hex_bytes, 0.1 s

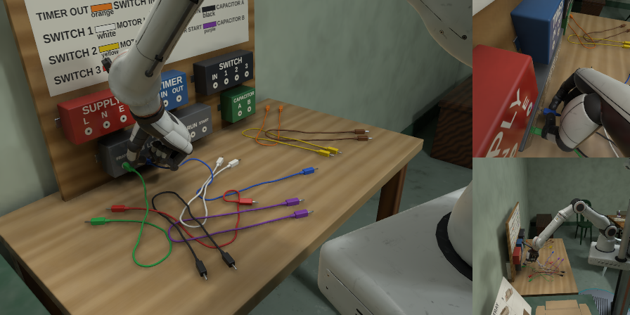R -229 450 807, -49 86 13, 69 30 66, 0, tips 25 53 154, 26 80 157, 9 61 93, -14 59 83, -30 58 75. Base. Camera 497, -2 48 88, 100 4 0

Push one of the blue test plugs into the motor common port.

800800800800800800FFF800800800800800800800800800800800800800800800800800800
